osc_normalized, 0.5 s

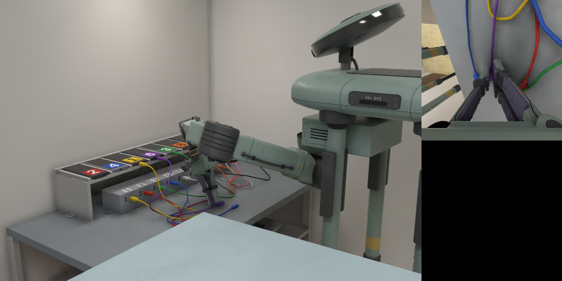R 525 134 29, -47 4 -88, 88 -8 -47, 5. Base. Camera -457 1178 570, 67 -70 -23, -73 -69 -2

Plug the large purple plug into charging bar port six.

[-0.003, -0.001, 0.102, -0.023, -0.229, 0.000, 0.55, 0.000, 0.000, 0.000]
